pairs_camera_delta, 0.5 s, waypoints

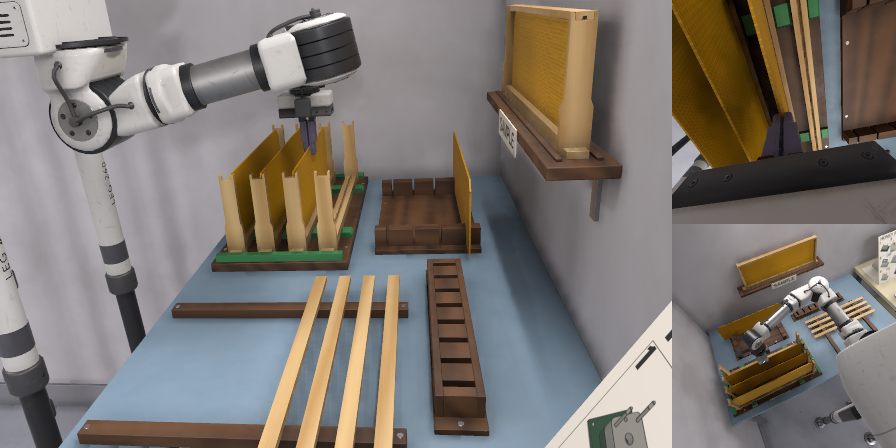R -56 -164 1231, 8 93 36, 99 -3 -14, 2. Base. Camera 458, -7 -93 -36

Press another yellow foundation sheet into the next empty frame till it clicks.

position x=+0 y=+2 z=+1 rotation rx=-0.3 ry=-0.1 rz=+0.4 grip=+16 | base forward=+0 left=+0 turn_left=+0.0
